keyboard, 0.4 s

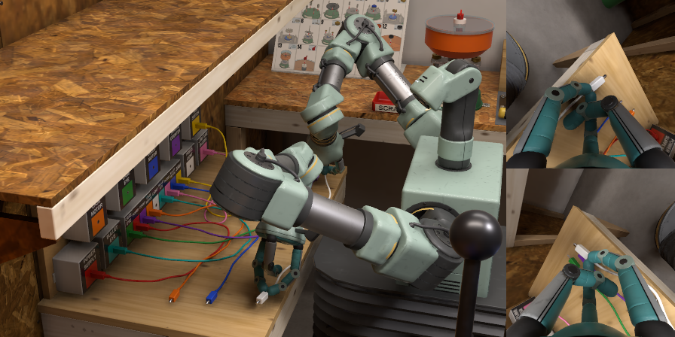R 169 805 1734, 11 81 57, -15 59 -80, 13, tips 0 29 102, 6 0 143, -8 1 144. L 17 815 1231, -26 81 -53, -36 -59 -73, 13, tips 0 -28 100, 7 -3 143, -7 -4 143. Base. Camera 846, 0 42 91, 100 1 0

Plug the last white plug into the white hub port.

R> a88 r27 s48 q21 x13 L> a15 r23 w20 e20 x13
